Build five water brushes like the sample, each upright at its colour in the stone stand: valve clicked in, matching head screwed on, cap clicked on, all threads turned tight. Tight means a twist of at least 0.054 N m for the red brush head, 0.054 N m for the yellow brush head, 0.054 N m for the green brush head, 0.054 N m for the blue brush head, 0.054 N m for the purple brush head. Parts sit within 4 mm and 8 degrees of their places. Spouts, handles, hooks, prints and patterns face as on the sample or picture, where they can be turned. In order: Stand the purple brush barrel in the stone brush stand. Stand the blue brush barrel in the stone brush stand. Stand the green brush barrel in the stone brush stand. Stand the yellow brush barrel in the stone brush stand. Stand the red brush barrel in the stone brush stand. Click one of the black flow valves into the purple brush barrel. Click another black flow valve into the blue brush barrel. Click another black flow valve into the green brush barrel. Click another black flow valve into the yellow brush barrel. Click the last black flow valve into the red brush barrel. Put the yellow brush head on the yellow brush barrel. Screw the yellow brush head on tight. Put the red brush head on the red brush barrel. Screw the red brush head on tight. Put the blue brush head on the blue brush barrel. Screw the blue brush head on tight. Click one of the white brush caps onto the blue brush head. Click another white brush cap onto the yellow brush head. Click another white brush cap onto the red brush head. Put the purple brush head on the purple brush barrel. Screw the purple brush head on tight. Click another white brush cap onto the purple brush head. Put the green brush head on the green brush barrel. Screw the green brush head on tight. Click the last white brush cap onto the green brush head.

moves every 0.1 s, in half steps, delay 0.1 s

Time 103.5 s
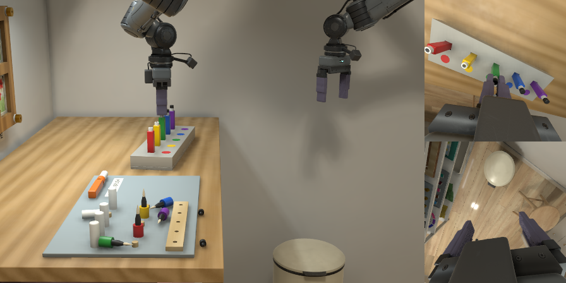C514 R593577683500600500577500564094e662475646 L466581649500600500487500599011e477497576

L500514500500500500513
hold
hold
hold
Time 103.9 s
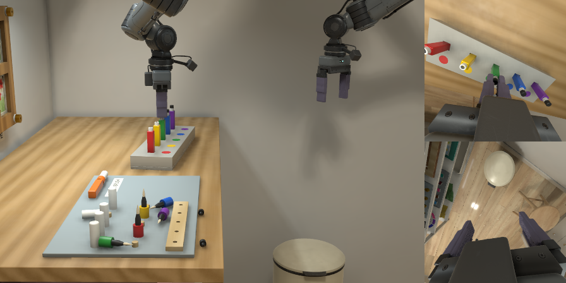C514 R593577683500600500577500564094e662475646 L466583649500600500487500599016e477497576

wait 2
L500498500
L500482500
L501466493500500500503
L508466462500502500500e494492462
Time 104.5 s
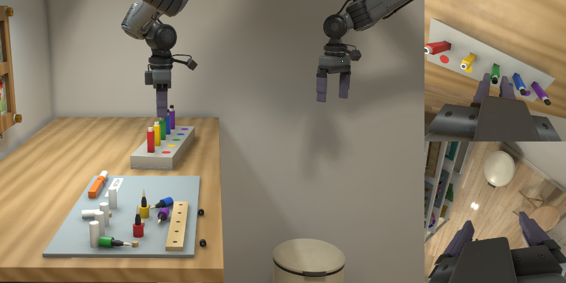C514 R593577683500600500577500564094e662475646 L467581649500600500487500599024e477497576

L519478427500504500500
L526492406
L528502400500502500500
L528506400500504500500
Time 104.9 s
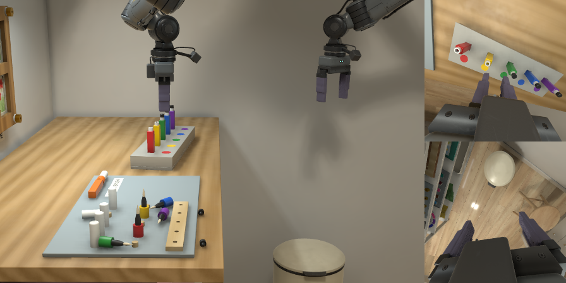C514 R593577683500600500577500564094e662475646 L470576635499600500489500599027e477495562

L528506400
L525508400499502498500
L525510400
L528512400500504500500
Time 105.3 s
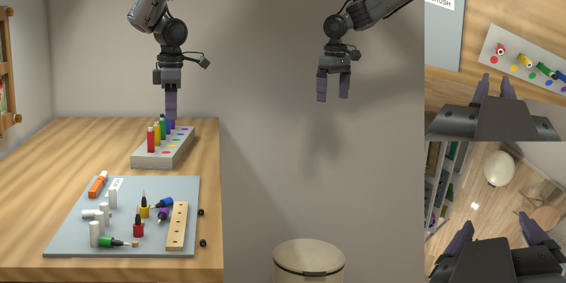C514 R593577683500600500577500564094e662475646 L476578613500600500491500600027e480486541

L528512400
L528514400502502499500
L526514401502502499500e490424445
L525514400500502500500
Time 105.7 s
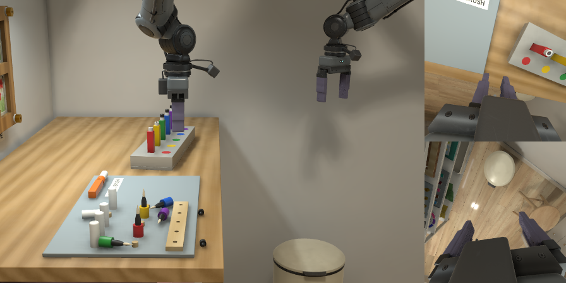C514 R593577683500600500577500564094e662475646 L482580591500600500493500600027e481472524

L526516401500502500500
L528518400500502500500
L526518401
L526520401501502502500
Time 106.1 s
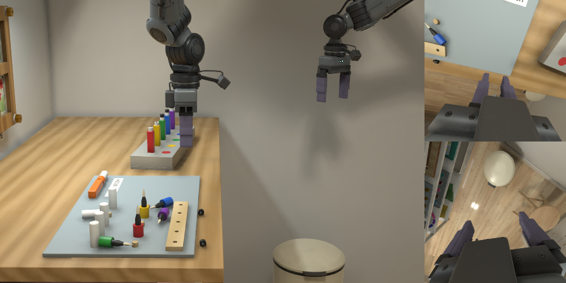C514 R593577683500600500577500564094e662475646 L488584569500600500495500600027e479458516

L526522401500504500500
L527524403500504500500
L525526404
L526530406500502500500
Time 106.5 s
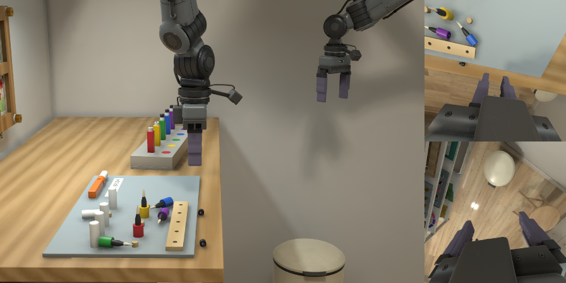C514 R593577683500600500577500564094e662475646 L493589547500600500497500600027e480451512

L524536411
L519540432500502500500
L515538454500504500500
L507524478
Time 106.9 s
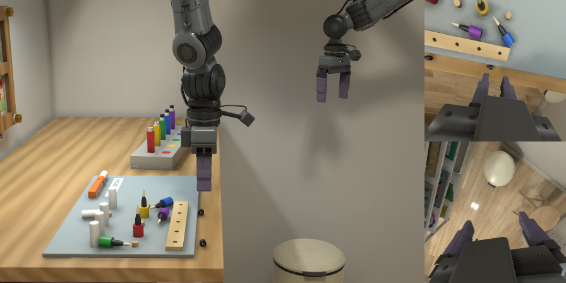C514 R593577683500600500577500564094e662475646 L498596528500600500499500600027e485454510

hold
hold
hold
L499520503
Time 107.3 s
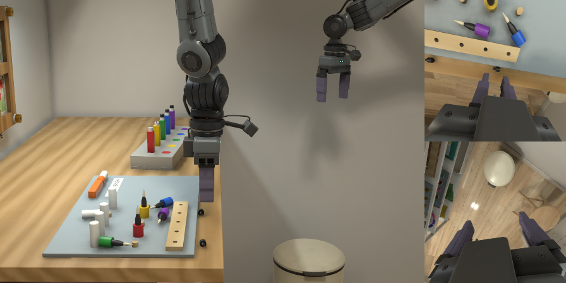C514 R593577683500600500577500564094e662475646 L499600525500600500500500600027e487456510

L499540503500502500500
L501538502
L500526500
L499516498
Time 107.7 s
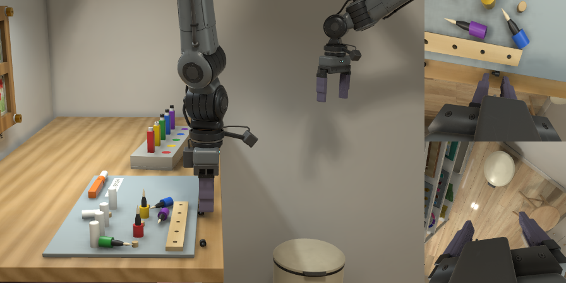C514 R594577683500600500577500564094e662475646 L499606526500600500501500600027e491462511

L500510500
L500504500
hold
L500500500500500500473
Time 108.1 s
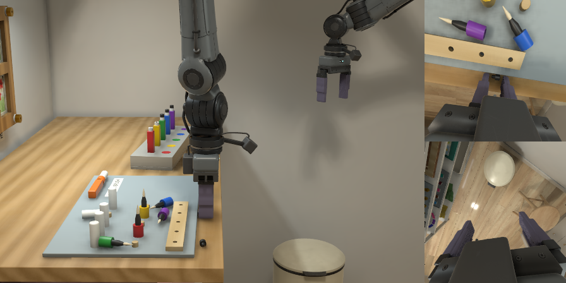C514 R593577683500600500577500564094e662475646 L499608526500600500501500600027e492464512

hold
hold
hold
hold
hold
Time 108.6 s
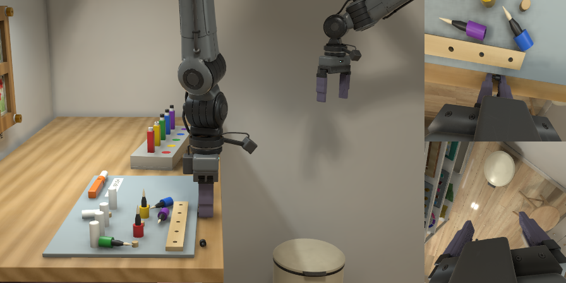C514 R593577683500600500577500564094e662475646 L499608526500600500501500600015e492464512

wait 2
L500482500
L497466504500498500500
L487460522500488500500
L477462548500476500500
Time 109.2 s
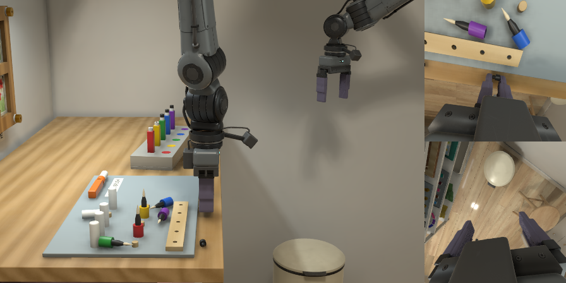C514 R593577683500600500577500564094e662475646 L499605526500600500500500600015e490461511

L466470569500472500500e470484507
L460482584500470500500
L456492590500470500500
L457500592500472500500
